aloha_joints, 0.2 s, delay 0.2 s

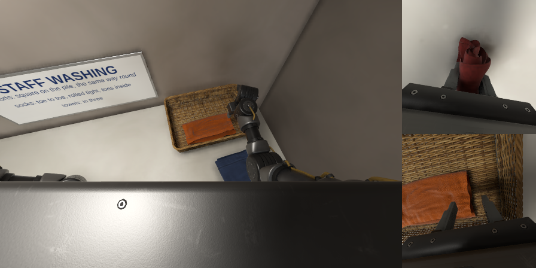R joints 24 -6 -8 75 21 -88 -28, 596 -182 110, 19 6 -98, 28 -96 0, 52. L joints 36 63 -114 124 -25 -54 32, 149 352 57, 0 0 -100, 100 1 0, 33. Torso joints 942. Base. Head 0 63. Camera 113 0 818, 45 0 -89, 0 -100 0
[0.628, 1.101, -1.982, 2.165, -0.431, -0.939, 0.555, 0.30, 0.415, -0.104, -0.133, 1.310, 0.365, -1.531, -0.495, 0.47, 0.942, 0.000, 0.000, 0.000, 0.000, 1.099]

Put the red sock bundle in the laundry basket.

[0.793, 1.065, -2.006, 2.296, -0.761, -0.976, 0.906, 0.30, 0.417, -0.105, -0.130, 1.306, 0.364, -1.529, -0.497, 0.47, 0.942, 0.000, 0.000, 0.000, -0.002, 1.098]
